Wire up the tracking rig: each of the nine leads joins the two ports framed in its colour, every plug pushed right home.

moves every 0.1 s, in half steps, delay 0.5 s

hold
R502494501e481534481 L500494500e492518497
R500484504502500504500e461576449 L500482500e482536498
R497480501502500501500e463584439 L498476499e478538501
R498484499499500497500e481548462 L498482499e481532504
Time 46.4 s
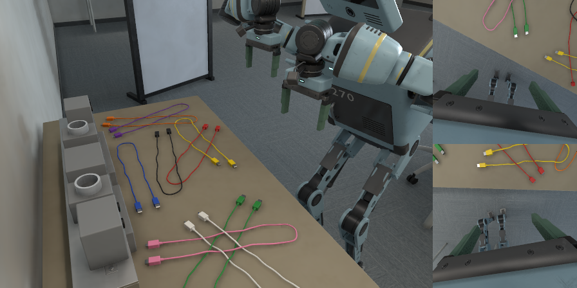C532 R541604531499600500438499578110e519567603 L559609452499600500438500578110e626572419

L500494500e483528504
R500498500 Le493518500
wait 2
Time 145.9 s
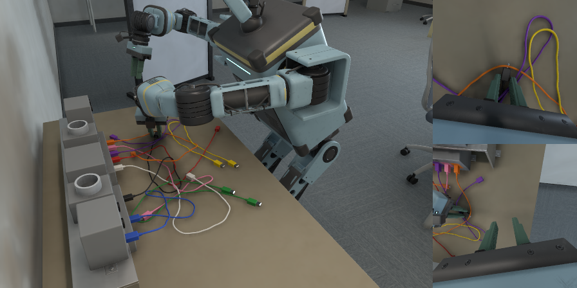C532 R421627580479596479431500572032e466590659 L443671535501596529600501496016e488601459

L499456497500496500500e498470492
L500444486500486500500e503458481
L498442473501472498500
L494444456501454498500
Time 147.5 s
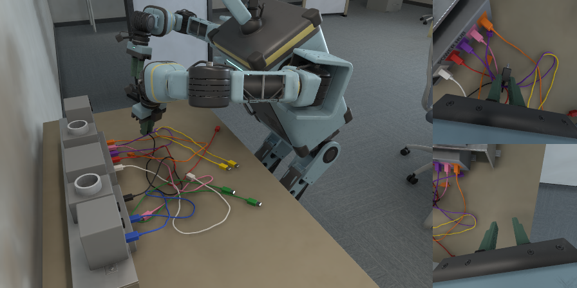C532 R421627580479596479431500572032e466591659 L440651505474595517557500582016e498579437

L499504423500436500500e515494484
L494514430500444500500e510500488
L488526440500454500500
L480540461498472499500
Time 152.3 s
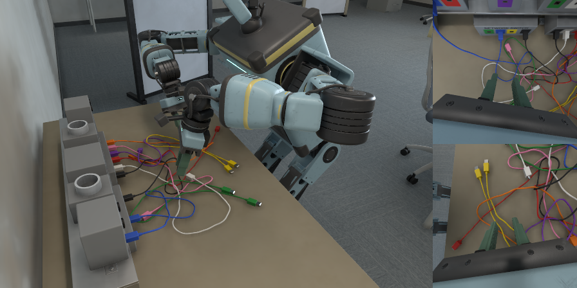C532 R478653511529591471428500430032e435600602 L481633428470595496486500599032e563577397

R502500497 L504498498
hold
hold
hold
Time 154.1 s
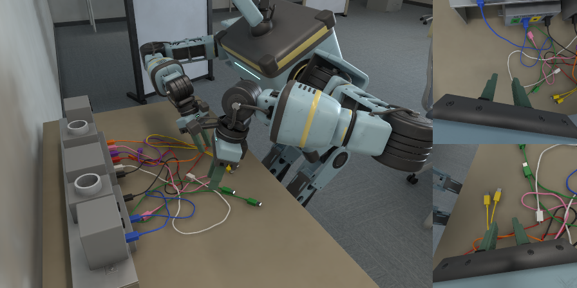C532 R495656490537590477447500415032e443604573 L501627406471596498493500600032e590585386

B493538501
B493538501
B493537500
B493536500
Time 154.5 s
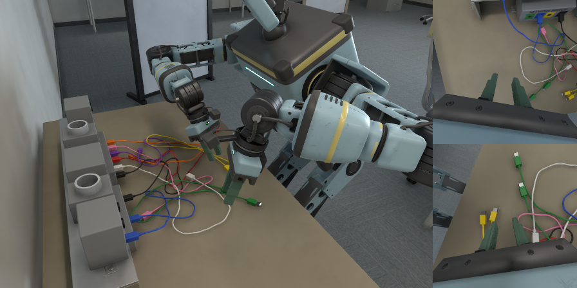C532 R504656478537590477447500415032e452604561 L510627393471596498492499600032e599585373

B493533501
B493531501
B494528500
B495526500
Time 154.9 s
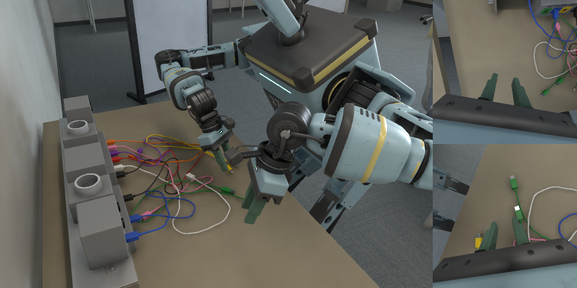C532 R514656464537590477448500415032e461604547 L520627379471596498492499600032e609585360

B496522500
B497518500
B497514500
B498511500
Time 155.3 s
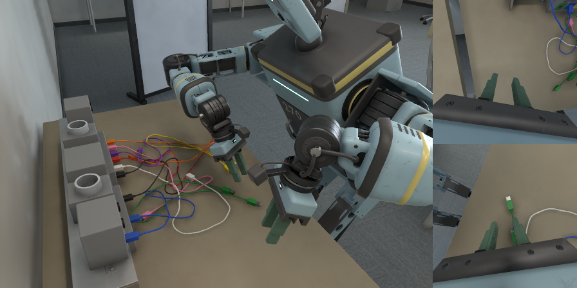C532 R523656451537590477448500415032e470604534 L529627367471596498492499600032e618585347

B499506500
hold
hold
hold
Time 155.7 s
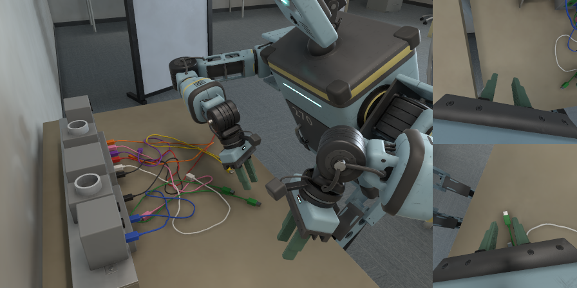C532 R528656443537590477448500415032e476604526 L535627359471596498492499600032e624585339

hold
hold
R499518502500498500500
R498536503
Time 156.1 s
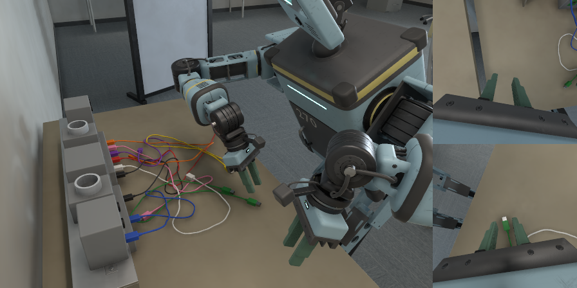C532 R530656440537590477448500415032e478604523 L536627356471596498492499600032e626585337

R497548505500496500500
R497550505500496500500
R497548505500496500500
R499540502
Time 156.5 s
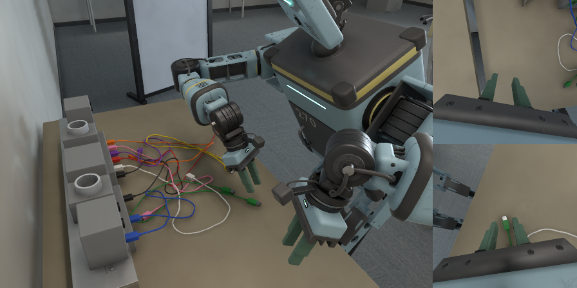C532 R530656441537590477448500415032e478604524 L536627356471596498492499600032e625585337

R500528500
R502520501500500500476
R500512500
hold
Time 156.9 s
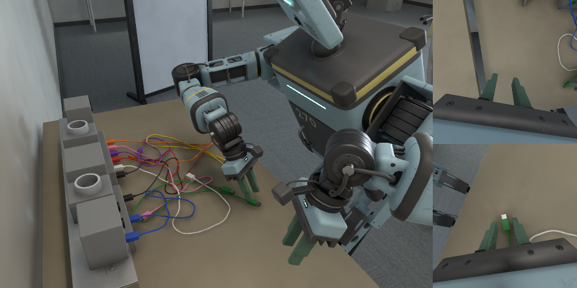C532 R530666442538590478450500413032e478610524 L536627356471596498492499600032e625585337

hold
R498508496
R496490495e498486496
R494468494500504500500
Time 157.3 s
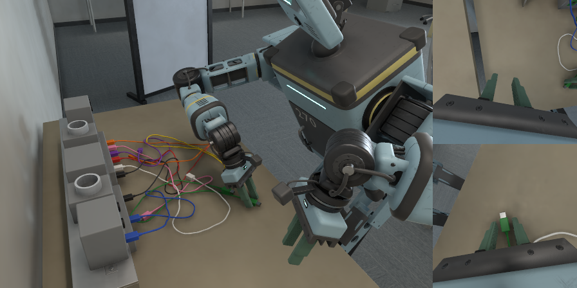C532 R530671442538590479451500413027e479614525 L536627356471596498492499600032e625585337

R489446491500514500500
R480438487500526500500
R467440481500542500500
R453448473502558501500
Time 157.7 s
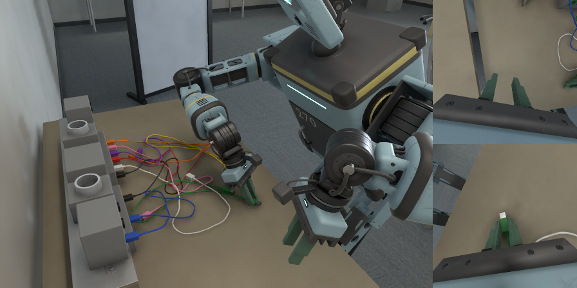C532 R530671443538590479451500413016e479614525 L536627357471596498492499600032e625585337

R445456470500564500500e496462507
R443462471500564500500
R443470471501564498500
R438476471501566498500
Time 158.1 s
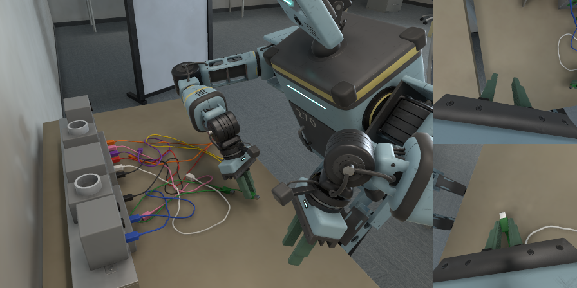C532 R527662440535590475442500418016e478608526 L536627356471596498492499600032e625585337

R435486468500566500500
R433492467502564501500
R429498467502564501500e503488473
R428500469500564500500e504488472
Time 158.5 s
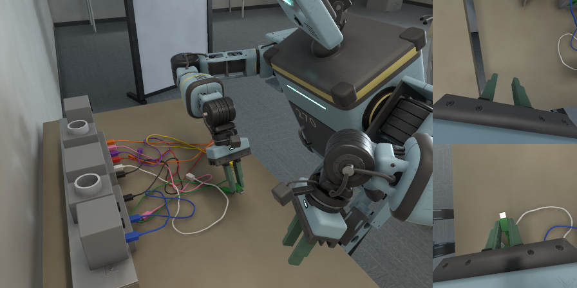C532 R516652435521590462412500452016e477600528 L536627356471596498492499600032e625585337

R428502471500564500500
R431504471500566500500
R433506472502566501500
R433508475503564499500
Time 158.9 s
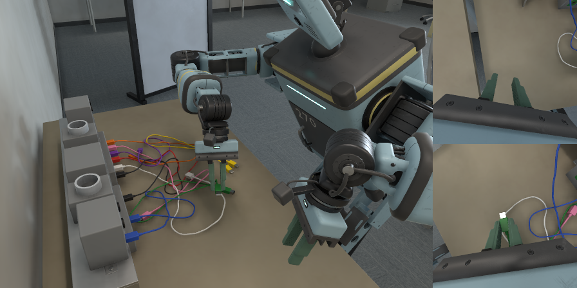C532 R502648428501590457400500499016e477598525 L536627356471596498492499600032e625585337

R435508476501564498500e515498450
R435510476500562500500e518498445
R441520477499554502500e520506446
R449534480500540500500
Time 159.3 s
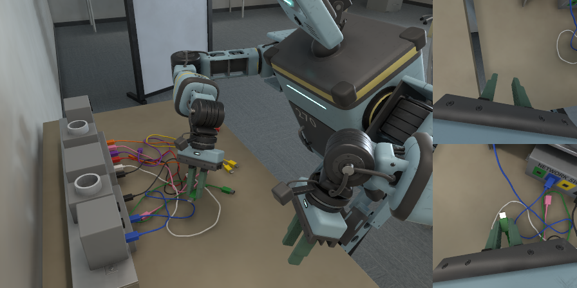C532 R486648421481590462411500546016e478596517 L536627356471596498492499600032e625585337

R458546483500522500500
R468552487
R479544492
R487530494
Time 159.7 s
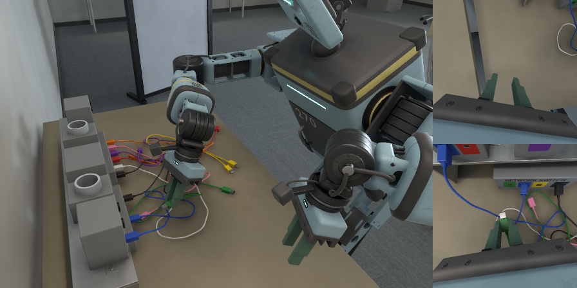C532 R474650416467591474438500578016e481596505 L536627356471596498492499600032e625585337

R492516495
R492506495
R495500497
hold
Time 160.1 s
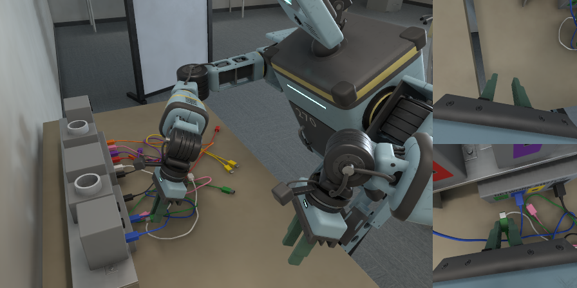C532 R462659412462591483459500591016e485602498 L536627356471596498492499600032e625585337

hold
R491498499502502501500
R482498495
R481498493
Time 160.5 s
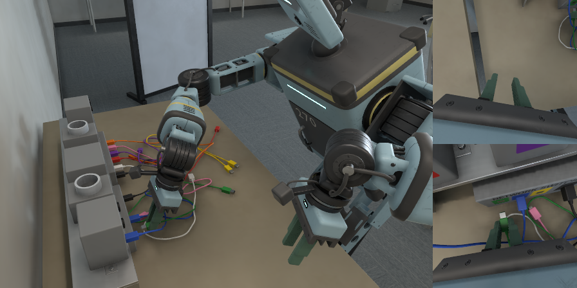C532 R460663410461591483459500591016e486604496 L536627356471596498492499600032e625585337

R481500493
R483500494499500502500
R483502494
R485502493
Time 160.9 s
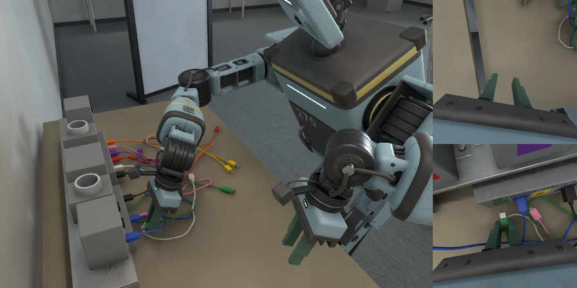C532 R459663410461591483460500591016e486604496 L536627356471596498492499600032e625585337

R484500492
R481500493
R479500492
R473500490
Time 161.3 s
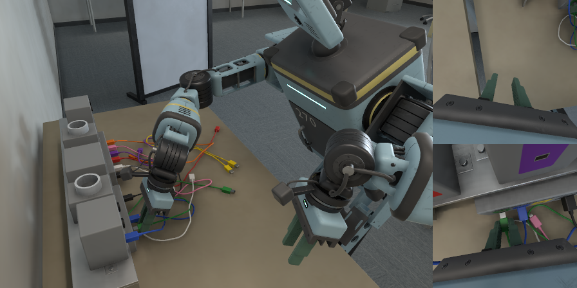C532 R455663409461590483460500592016e487605494 L536627356471596498492499600032e625585337

R471500489
R475500491
R476500492
R488500497e495492504
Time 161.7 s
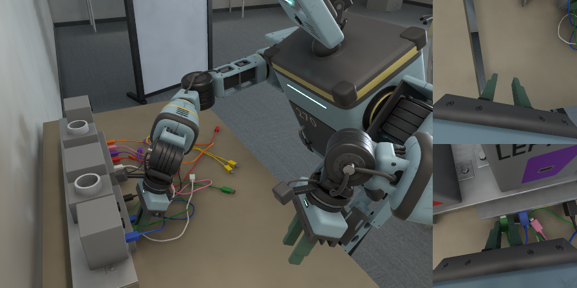C532 R453663408462591484460499592016e489605492 L536626357471596498492499600032e625585337

R499500502
R502500501
hold
hold
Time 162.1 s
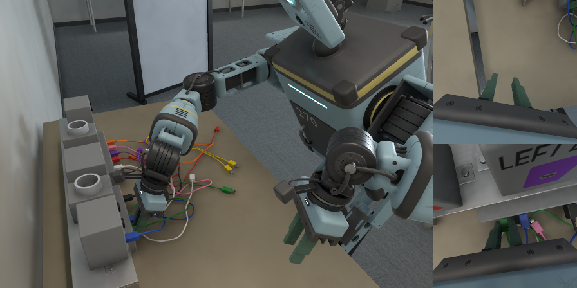C532 R452663407462591484460499592016e490605490 L537626357470596498492500600032e625585337

hold
R500500500500500500516
hold
hold
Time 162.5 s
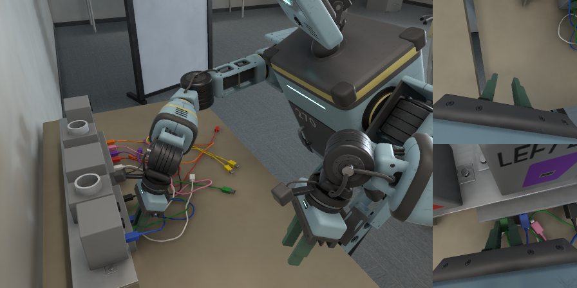C532 R452663407461590483460499592016e488604492 L536627356471596498492499600032e625585337

hold
R502496501
R513484506
R522472514500498500500
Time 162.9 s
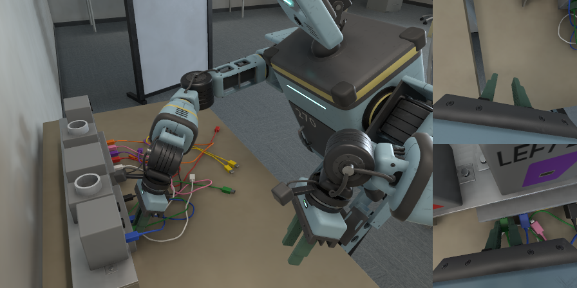C532 R452663407460590483460500592017e488604492 L536627356471596498492499600032e625585337

R525462525500490500500
R516462538500482500500
R495470553500468500500
R475482562500458500500e467486590
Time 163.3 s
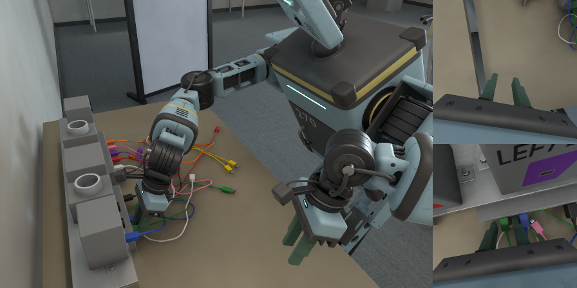C532 R452663407460590483460499592032e488604492 L536627356471596498492499600032e625585337

R471492557498460499500e474492583
R476500546498466499500e483500568
R485512528500478500500
R493516512500490500500
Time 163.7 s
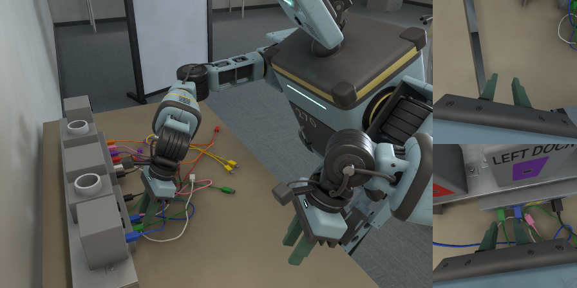C532 R457656413461590480453499588032e484600500 L536627356471596498492499600032e625585337

R498516503
hold
R500500500
hold
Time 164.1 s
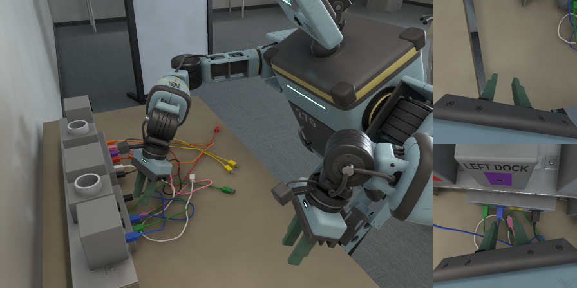C532 R452653424468590471432500574032e478599518 L536627357471596498492499600032e625585337

hold
R502522501500500500491
R503544502
R503552502
